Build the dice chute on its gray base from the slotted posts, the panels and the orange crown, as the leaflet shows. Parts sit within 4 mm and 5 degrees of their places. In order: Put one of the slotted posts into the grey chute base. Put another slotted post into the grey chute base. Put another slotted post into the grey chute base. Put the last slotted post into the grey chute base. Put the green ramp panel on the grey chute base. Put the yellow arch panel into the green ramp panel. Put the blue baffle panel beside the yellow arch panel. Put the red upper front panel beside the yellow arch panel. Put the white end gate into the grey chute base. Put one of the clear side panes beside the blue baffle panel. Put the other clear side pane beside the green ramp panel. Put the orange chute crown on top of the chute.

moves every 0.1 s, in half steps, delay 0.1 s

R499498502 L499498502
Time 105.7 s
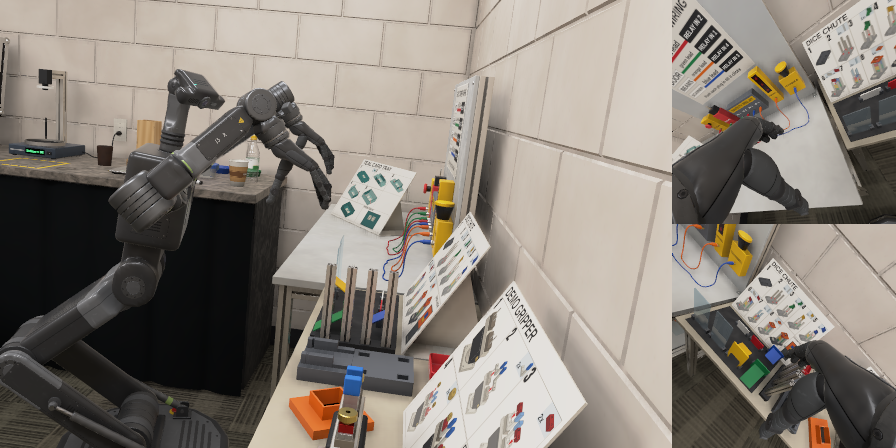C511 R485555582500600500599500516096t515488623i521606624m504606625r487607622l472604602e411556545 L486550693500600500401500484096t515512623i521394624m504394625r487393622l472396602e441518765

B500498500
B501494499
B502488497
B502482495
B503476493
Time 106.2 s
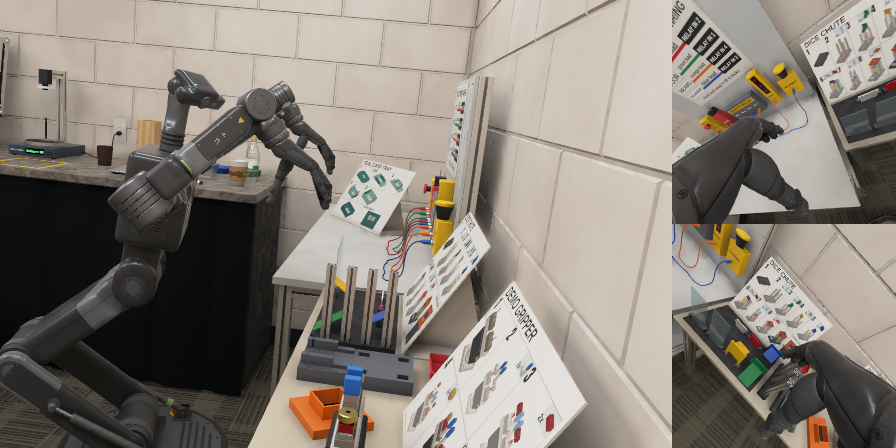C511 R486555576500600500599500515096t515488623i521606624m504606625r487607622l472604602e412557541 L488550687500600500401500485096t515512623i521394624m504394625r487393622l472396602e443518760

R498498499 B504470492
B505465491
B505459490
B506454488
L498498499 B506450487
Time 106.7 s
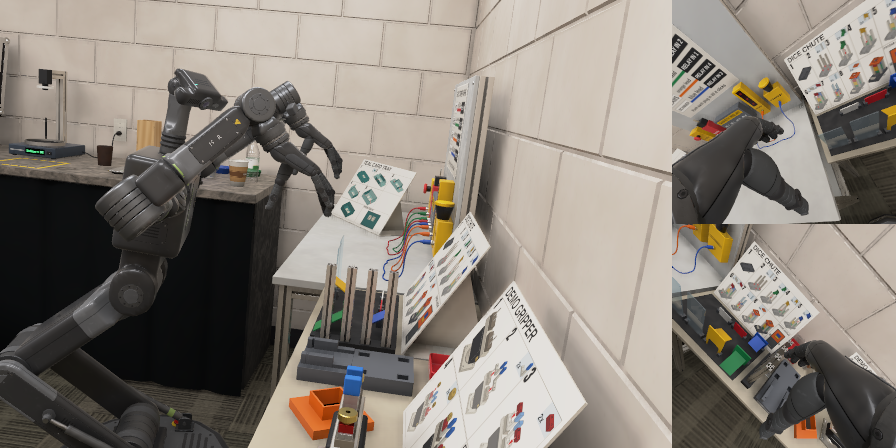C511 R487555552500600500599500511096t515488623i521606624m504606625r487607622l472604602e412556521 L494550663500600500401500489096t515512623i521394624m504394625r487393622l472396602e451518739

B506447486
B507443485
B507440485
B508438484
B508436484
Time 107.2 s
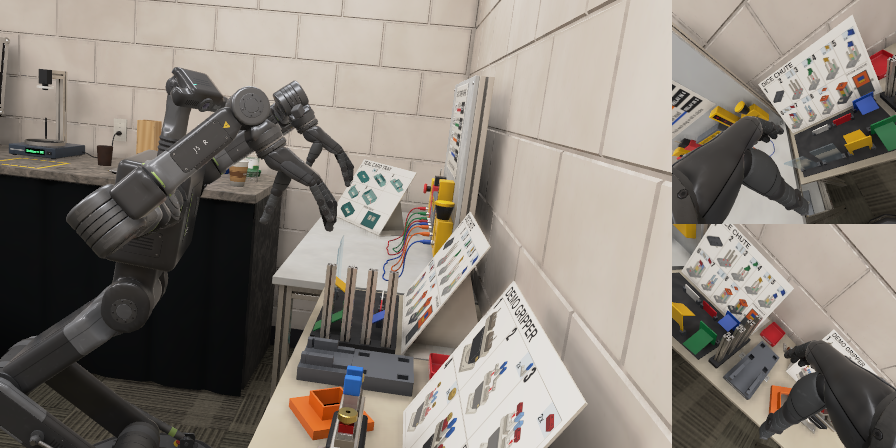C511 R488555521500600500600500506096t515488623i521606624m504606625r487607622l472604602e412556491 L500550631500600500400500494096t515512623i521394624m504394625r487393622l472396602e462518706

B508434483
B508434483
B508434483
B508435483
B508435483
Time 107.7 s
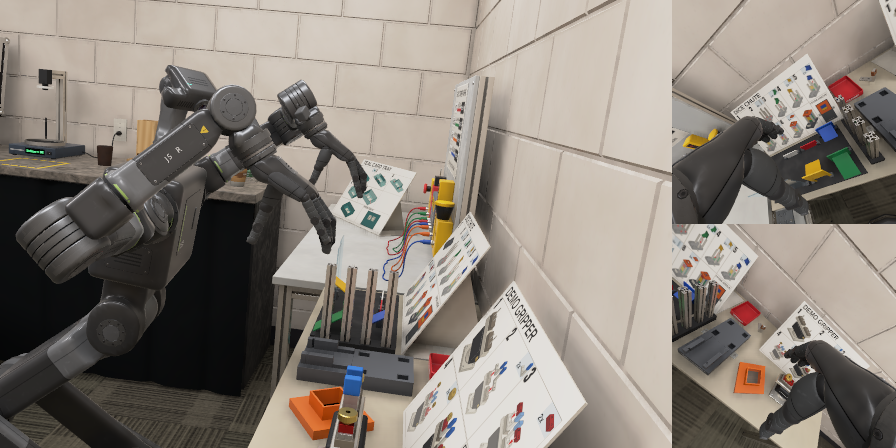C511 R487555481500600500600500500096t515488623i521606624m504606625r487607622l472604602e409556456 L506550590500600500400500500096t515512623i521394624m504394625r487393622l472396602e473518668

B507438484
B507441485
B507442485
B507446486
B506449487
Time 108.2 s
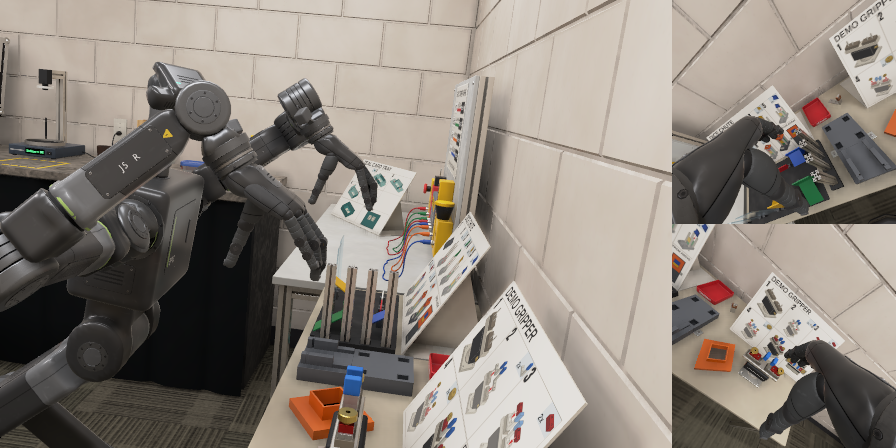C511 R484555443500600500600500494096t515488623i521606624m504606625r487607622l472604602e404556425 L509550551500600500400500506096t515512623i521394624m504394625r487393622l472396602e480518633

B506454488
B505459489
L498498505 B504464491
B504470492
B503475494
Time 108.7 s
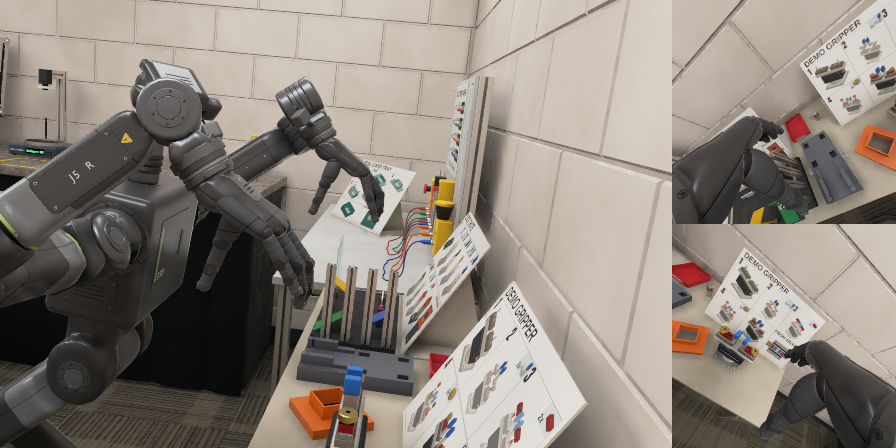C511 R481555420500600500600500491096t515488623i521606624m504606625r487607622l472604602e400556404 L510550527500600500400500509096t515512623i521394624m504394625r487393622l472396602e484518610

B503481495
B502487497
B501494498
hold
hold
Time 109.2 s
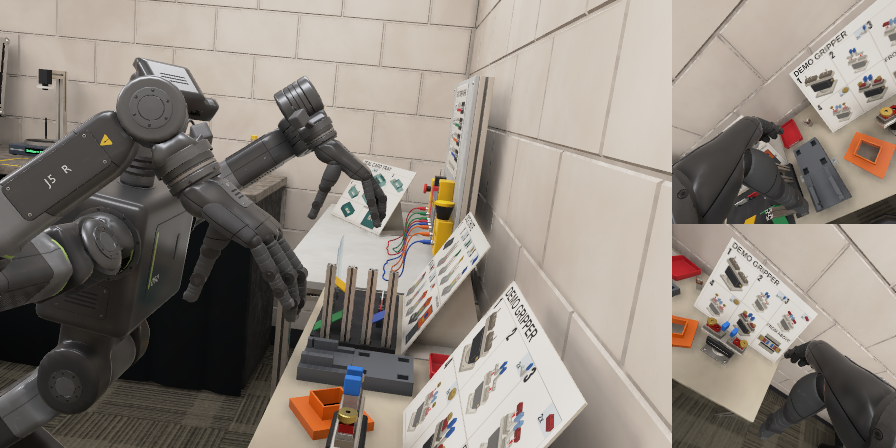C511 R480555415500600500599500490096t515488623i521606624m504606625r487607622l472604602e399556398 L510550522500600500401500510096t515512623i521394624m504394625r487393622l472396602e485518603

hold
hold
hold
Lm500502500
Li498500500m500519499r500511501l500502501
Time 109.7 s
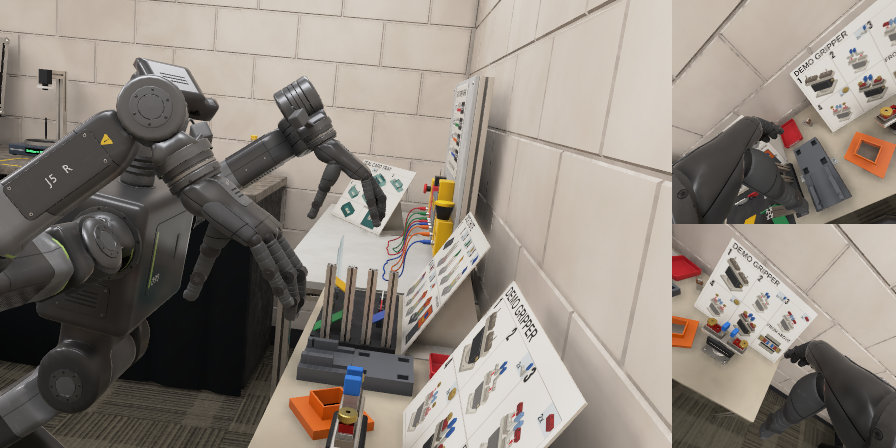C511 R480555415500600500599500490096t515488623i521606624m504606625r487607622l472604602e399556398 L510550522500600500401500510096t515512623i521394624m504394625r487393622l472396602e485518603

Li496500500m500544485r500542494l502524507
Li495500500m502555462r502563467l506554496
Lm502541456r503551448l507561468
Li498500500m502517469r502523457l505538455
Ll501510466
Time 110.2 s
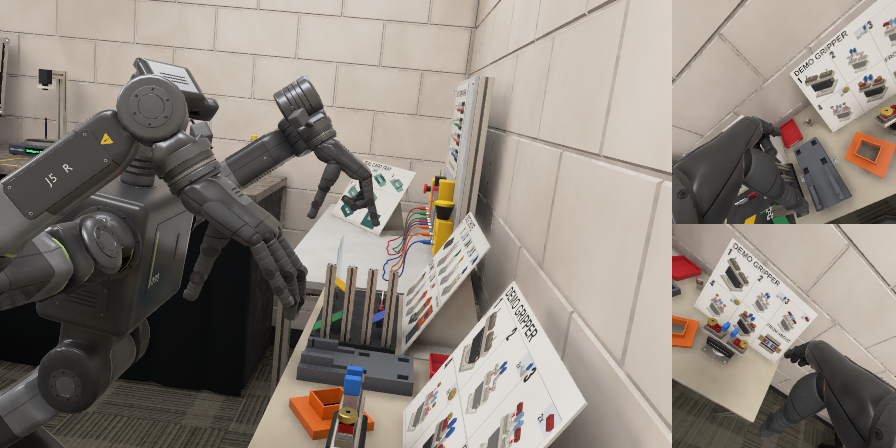C511 R480555415500600500599500490096t515488623i521606624m504606625r487607622l472604602e399556398 L510550522500600500401500510072t515512623i516395624m506456579r490461572l479462570e485518603

Lm500501494l500499484
Li500501500m500500496r500499495
L500492504500502500500t500494501i500506501m500500497l501500496
L503484508500506500500t500489501i500511501
L510486517500516500500t500488501i500514501
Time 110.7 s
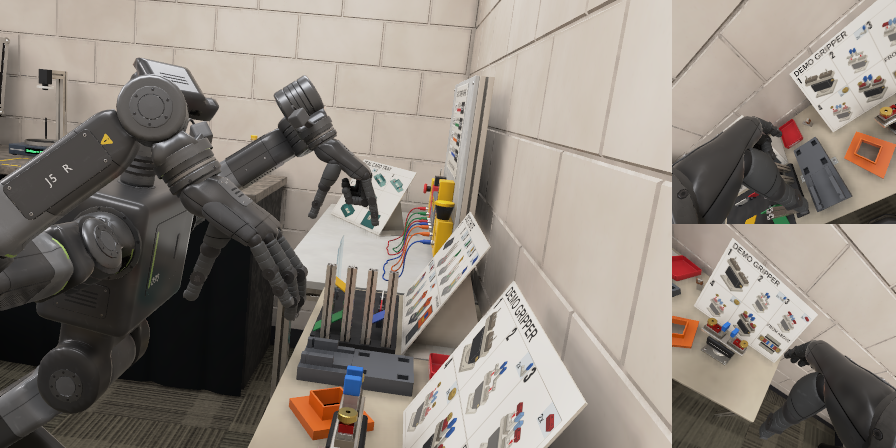C511 R480555415500600500599500490096t515488623i521606624m504606625r487607622l472604602e399556398 L511548522500600500401500513059t515504624i516404625m506456575r490460566l479461560e485518603

L517500527500528500500t500487500i500514500
L524514535500538500500t500487500i500513500
L528520536498542499500t500487500i500513500
L528522536498542499500t500487500i500513500
L524522535500542500500t500489500i500506500
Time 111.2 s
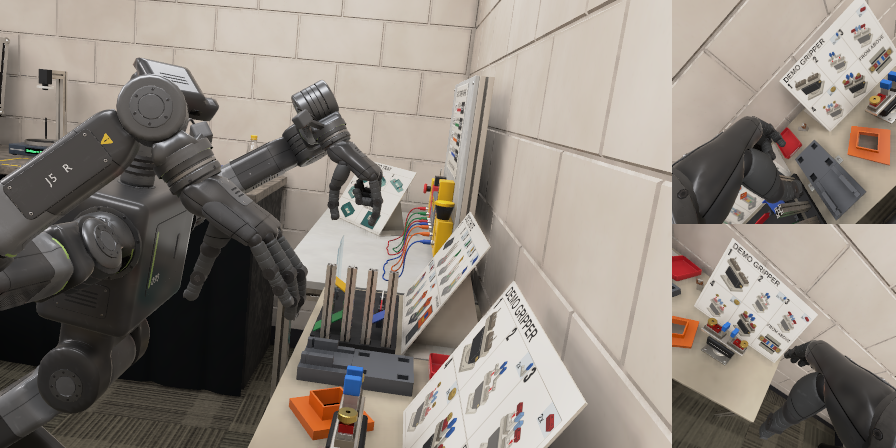C511 R480555415500600500599500490096t515488623i521606624m504606625r487607622l472604602e399556398 L517552530500600500410500544029t515485624i516425625m506456575r490460566l479461559e487527615

L524524535500542500500t500491500i500505500
L524524535500542500500t500499500i500504500
L525524537500542500500t501491498i501515497m500500497r500500498l500500498e501546542
L527522538500542500500t500498500i499501500m500500499r501500500l500500501e498542539
L526522535498542499500t500491499i500506499m500500499r500500499l500500499e499540532
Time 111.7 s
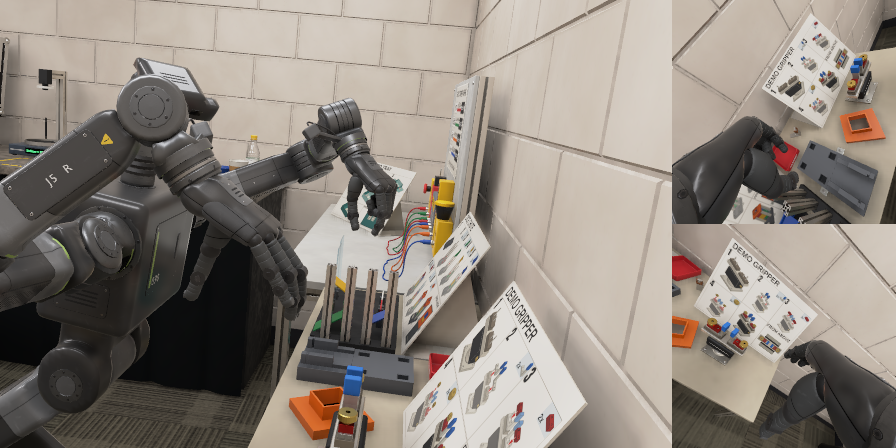C511 R480555415500600500599500490096t515488623i521606624m504606625r487607622l472604602e400556398 L523558538500600501429500570015t516475624i516435624m506456573r490460565l479461559e488539626

L526522535497542501500t499502501i499494502m500500502r500500501l500500501
L526522535500542500500
L526522535500542500500
L526522535500542500500t500502500i500498500
L525524537500542500500
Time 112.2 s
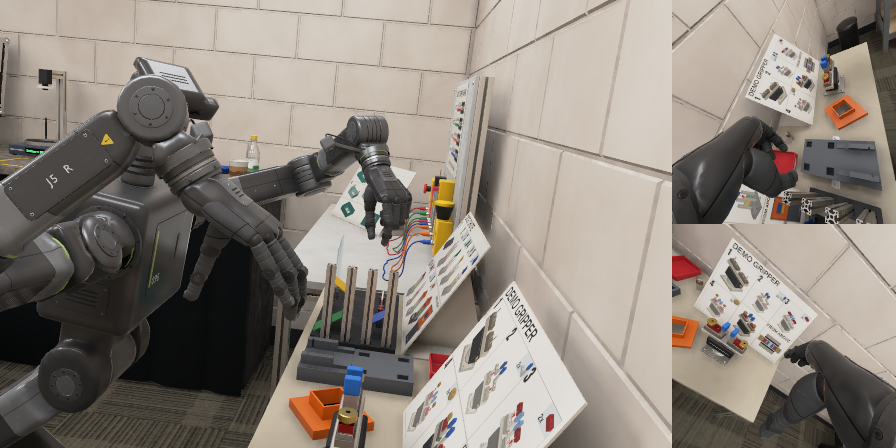C511 R480555415500600500599500490096t515488623i521606624m504606625r487607622l472604602e400557398 L530563545500600500458500591019t515477624i515429626m506456574r490460566l479461559e489549631

L525524537500544500500
L526522535500542500500
L526522535500542500500
L524522535500542500500
L522530534500540500500
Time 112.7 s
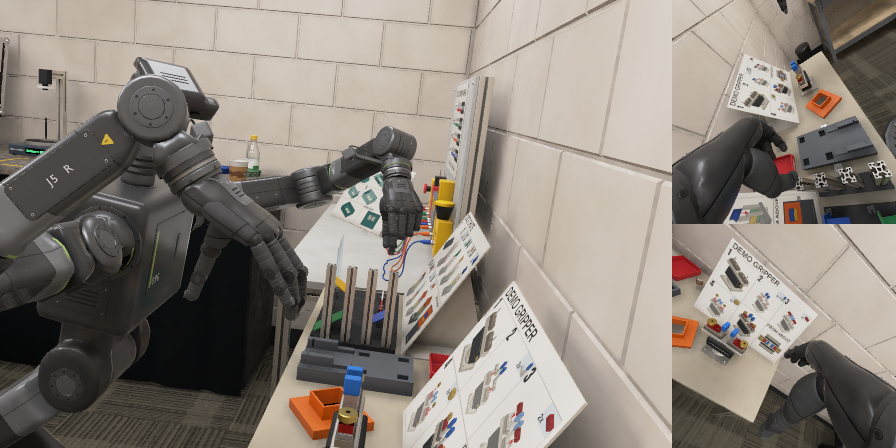C511 R480555415500600500599500490096t515488623i521606624m504606625r487607622l472604602e400557398 L536570554500600500492500600020t515477624i515429626m506456574r490460566l479461559e491556629

L521540531500536500500
L516542524500526500500e504516495
L507534514501514498500
L500518504
L497508501
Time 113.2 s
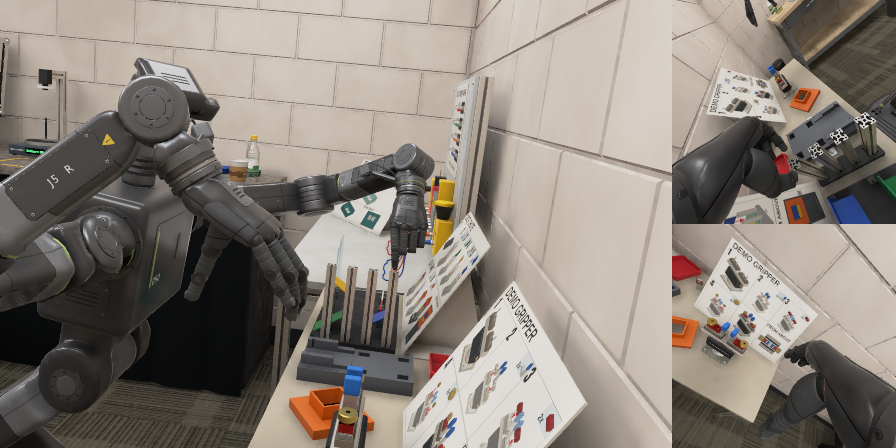C511 R480555415500600500599500490096t515488623i521606624m504606625r487607622l472604602e400557398 L540578558500600500512500599020t515477624i515429626m506456574r490460566l479461559e492559628

L497502501500500500500
hold
hold
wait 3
L496496505
hold
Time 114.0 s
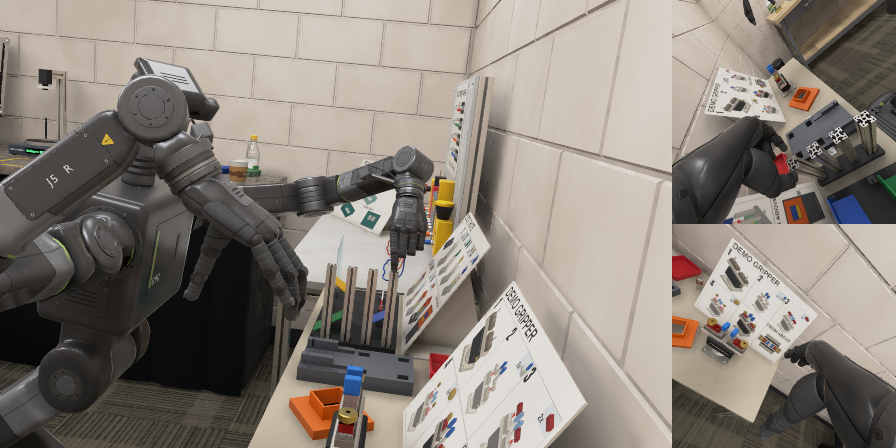C511 R480555415500600500599500490096t515488623i521606624m504606625r487607622l472604602e400556398 L540579558500600500512500599020t515477624i515429626m506456574r490460566l479461559e492560628

L496496505
hold
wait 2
L500506500
L502514496t500498500i499503500
L500530496t500495499i500505499m500500499r500500499
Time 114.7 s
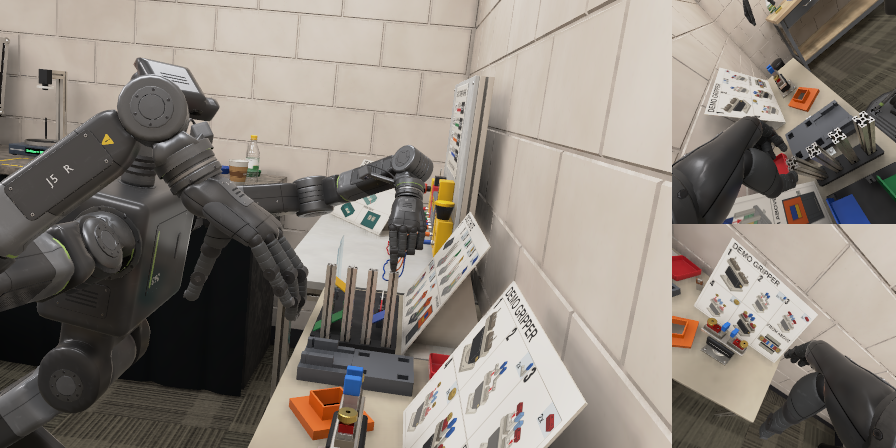C511 R480555415500600500599500490096t515488623i521606624m504606625r487607622l472604602e400556398 L540579558500600500511500599020t515477624i515429626m506456574r490460566l479461559e492560628

L499538497t500498500i500502500m500500499r499500500
L499536502m500500501r499500500
L498524504m500500501r500500501
L498510504
hold
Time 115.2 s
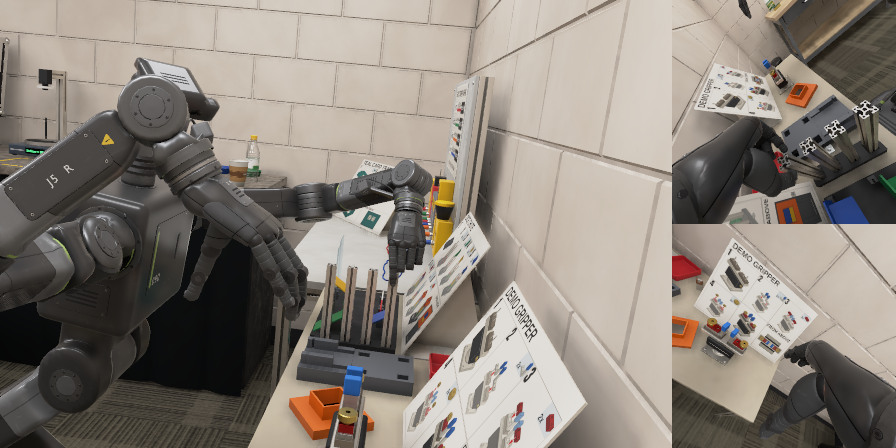C511 R480555415500600500599500490096t515488623i521606624m504606625r487607622l472604602e400556398 L540587557500600500512500599017t515475624i515431626m506457575r490460566l478461560e492564629

hold
Lt500495500i500506500
hold
Lt500495500i500507500
Lt500496500i500507500
Lt500496500i500507500
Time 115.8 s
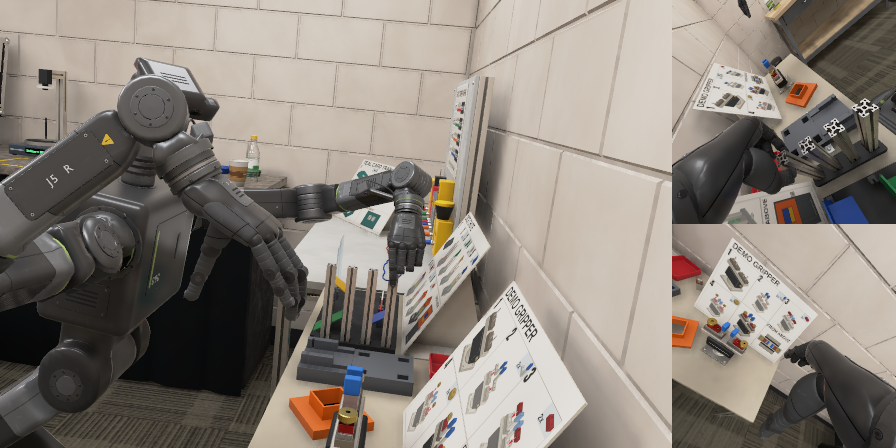C511 R480555415500600500599500490096t515488623i521606624m504606625r487607622l472604602e400556398 L540587557500600500512500599009t515470624i515437626m506457575r490460567l478461560e492564629

Lt500499500i500504499r500500499
Lt501494498i501507497m500500498r500500498l500500499
Lt501489497i502510496m500500497r500500497l501500497
Lt502487496i502510496m500500497r500500497
Lt501487496i502511496m500500497r500500497l501499497
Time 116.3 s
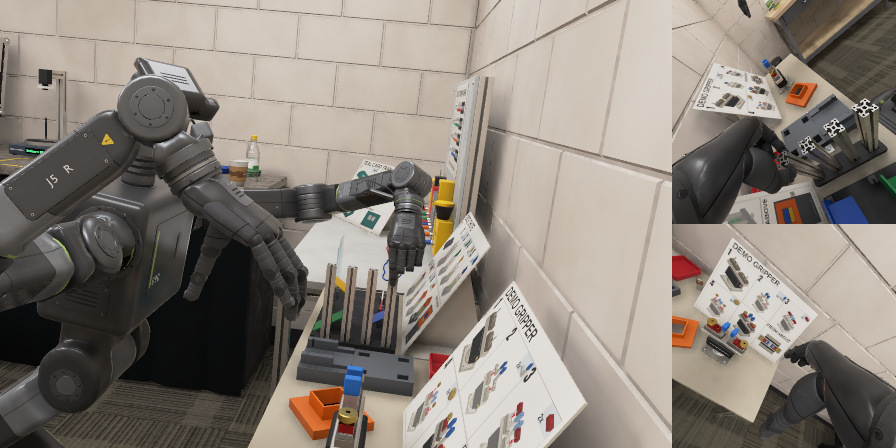C511 R480555415500600500599500490096t515488623i521606624m504606625r487607622l472604602e400557398 L540587557500600500512500599007t515470624i516440625m506456572r490460564l479461558e492564629

Lm500500497r500500497
Lm500500497r500500497l500500498
Lt501489497m500500497r500500497l500500498
hold
L497494503m500500497r500499497l500499498
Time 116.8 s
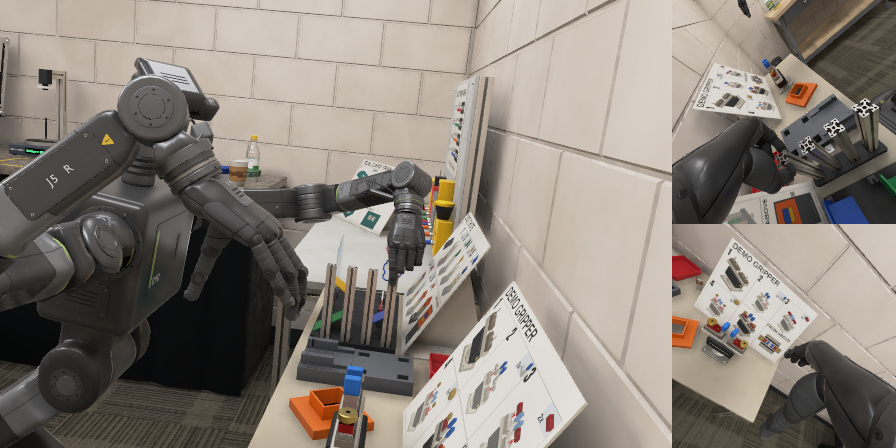C511 R480555415500600500599500490096t515488623i521606624m504606625r487607622l472604602e400556398 L540587557500600500512500599007t515469624i516440625m506456568r490460559l479460554e492564629

L497488503
L497478501m500500497l500499498
L500468500m500500497r500499499
L499460497
L499454493
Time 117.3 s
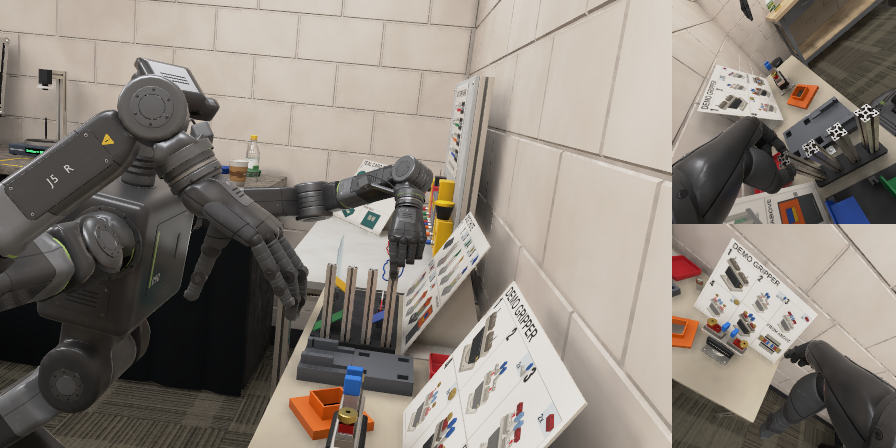C511 R480555415500600500599500490096t515488623i521606624m504606625r487607622l472604602e400556398 L540582557500600500512500599007t515469624i516440625m507456564r490459557l478459552e493562628

L501456478m500499499r499499499l500499499
L504462462
L506472441e520474450
L509480425e523476438
L510488413499500502500e520480430
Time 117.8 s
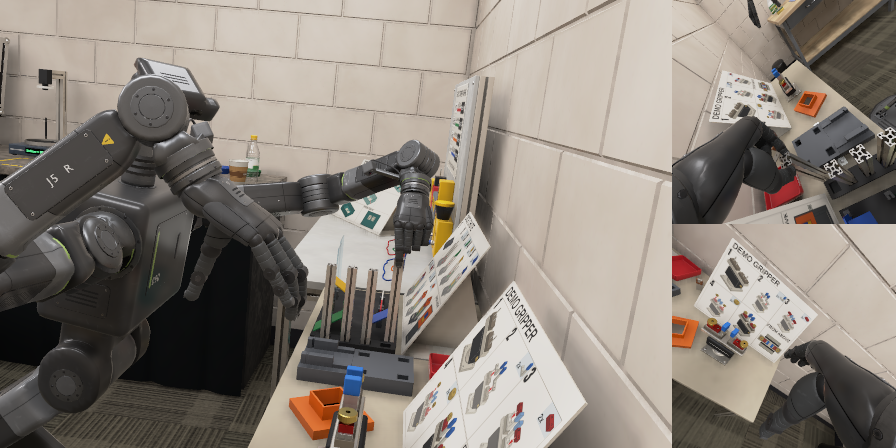C511 R480555415500600500599500490096t515488623i521606624m504606625r487607622l472604602e400556398 L542574546500600500512500599007t515469624i516440625m507455563r490458556l478458551e496556618

L511492405
L511494405498500499500
L510500413
L510506428
L507512444
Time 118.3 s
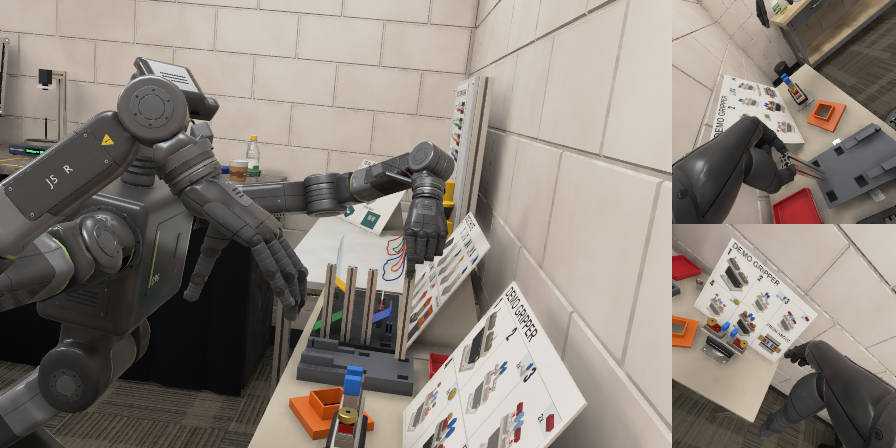C511 R480555415500600500599500490096t515488623i521606624m504606625r487607622l472604602e400556398 L544574523499600500512500599007t515469624i516440625m507455563r490458556l478458551e500554598

L504518462
L501520478
L500518489
L499514497
L497508501
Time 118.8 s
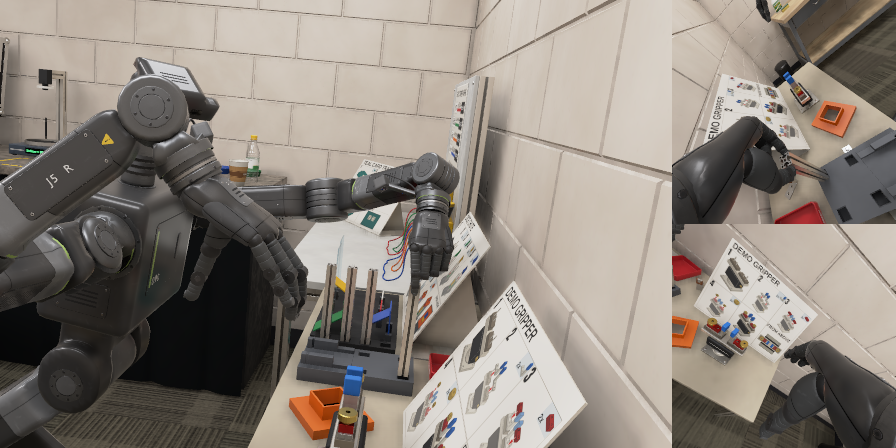C511 R480555415500600500599500490096t515488623i521606624m504606625r487607622l472604602e400556398 L545579517499600499512501599007t515469624i516440625m507455563r490458556l478458551e501556593

L498504504
hold
hold
L497498501
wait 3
L498498504498498499500
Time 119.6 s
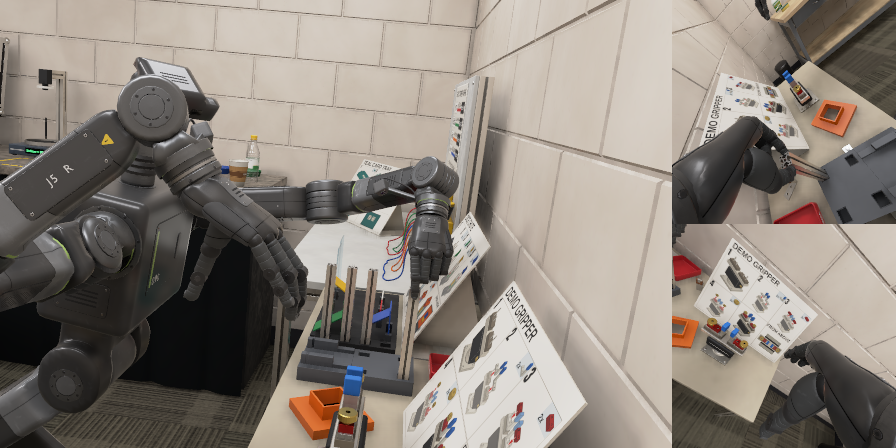C511 R480555415500600500599500490096t515488623i521606624m504606625r487607622l472604602e400556398 L545580517500600499512501599007t515469624i516440625m507455563r490458556l478458551e501556594

L498500505t502488497i501511497r500499500
L499500506497496501500
L498502505e499500508
L498504504e500498504
L497506503
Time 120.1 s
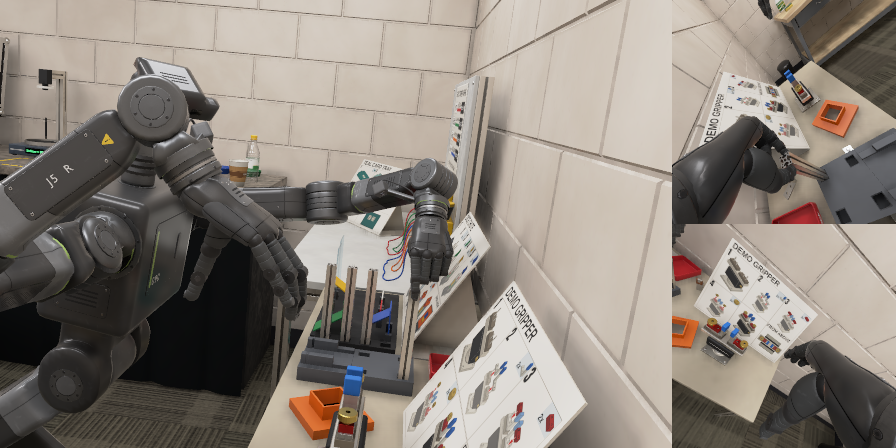C511 R480555415500600500599500490096t515488623i521606624m504606625r487607622l472604602e399556398 L545581518499600498509502600007t516469624i515440626m507455563r490457556l478458551e501557596

L497506501
L497508503
L497508503
L497508503
L497508503
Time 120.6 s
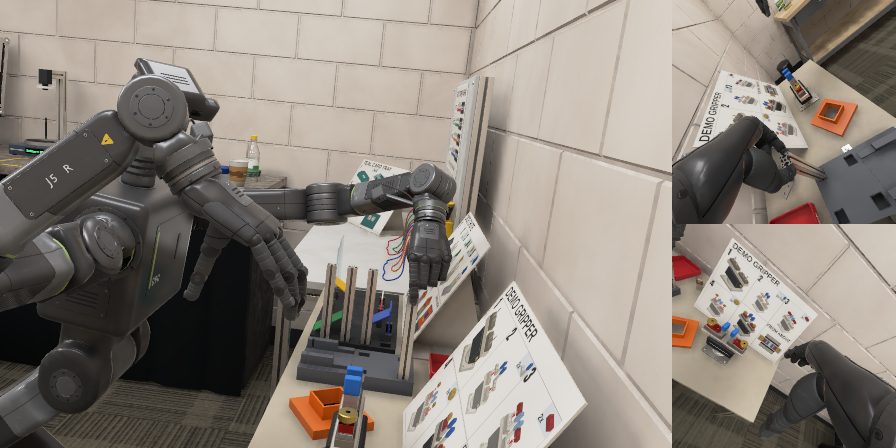C511 R480555415500600500599500490096t515488623i521606624m504606625r487607622l472604602e399556398 L545584518499600498510502600007t516469624i515440626m507455563r490457556l478458551e501558597

L497508503
L498508504
L499508502
L499510502
L499498502
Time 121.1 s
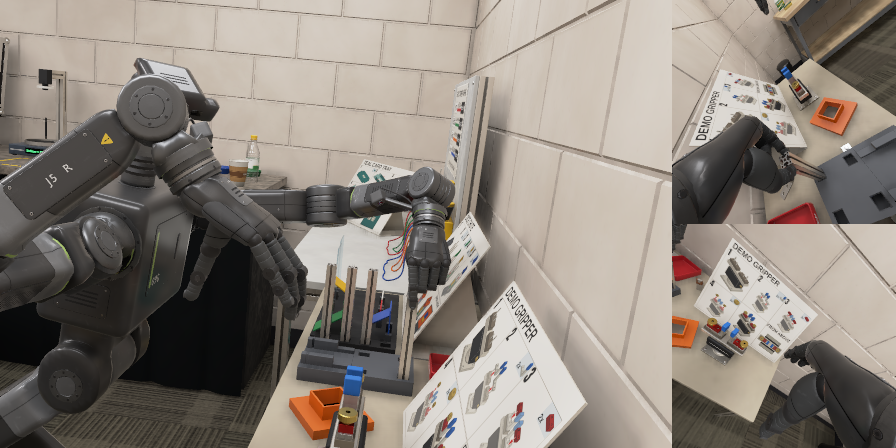C511 R480555415500600500599500490096t515488623i521606624m504606625r487607622l472604602e399556398 L545585518499600498509502600007t516469624i515440626m507455563r490457556l478458551e501559597

hold
hold
L497498503
hold
hold
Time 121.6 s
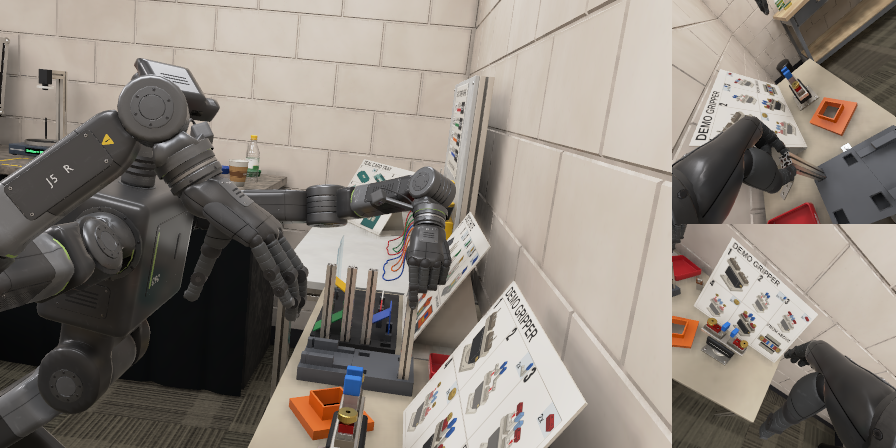C511 R480555415500600500599500490096t515488623i521606624m504606625r487607622l472604602e399556398 L545585518499600498510502600007t516469624i515440626m507455563r490457556l478458551e501559597

Lt501491498i502509498
Lt500497499i500503499
Lt500501500i500499500
Lt500501500
Lt500502500i500498500
Lt500502500i499498500
Lt500506500i499493500m500500502r500501501l500501501
Lt500507500i500491500r500500503l501503503
Lt500504500m500501507r500501504l501503504
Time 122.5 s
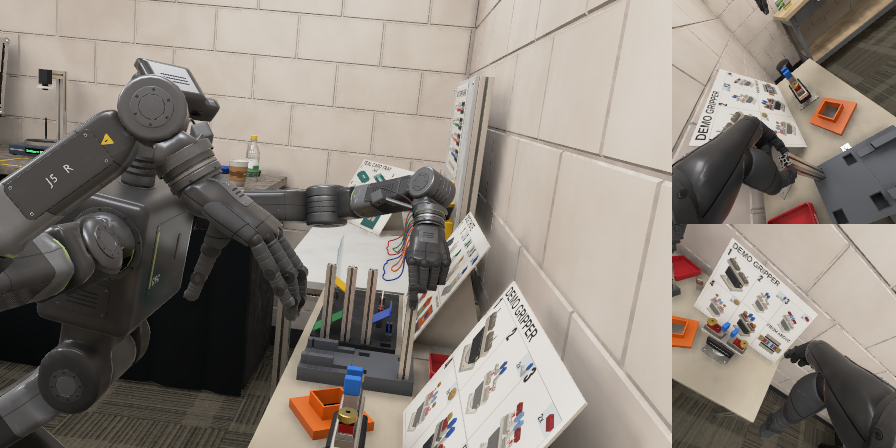C511 R480555415500600500599500490096t515488623i521606624m504606625r487607622l472604602e399556398 L545585518499600498510502600018t515476624i515432626m507455564r490458557l478459552e501559597

Lt500502500i500497499m500503506r500501503l501501505
Lm500501508r500503504l500500503
Lr500502504l500500502
Lm500500502l500500502
Lm500500502r500500502
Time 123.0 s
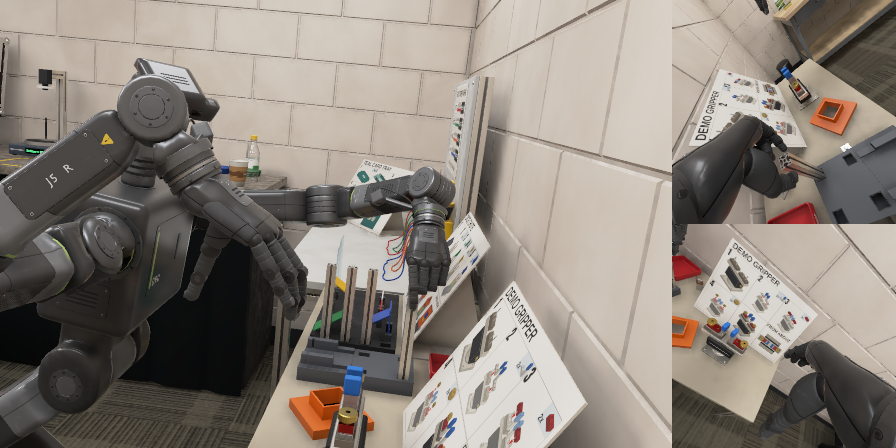C511 R480555415500600500599500490096t515488623i521606624m504606625r487607622l472604602e399556398 L545585518499600498510502600020t515478624i515428625m507457573r490460564l478461557e501559597

L497494501r500500502l501500502
L497484501
L497472503
L496460509r500499501l500500501
L492454518
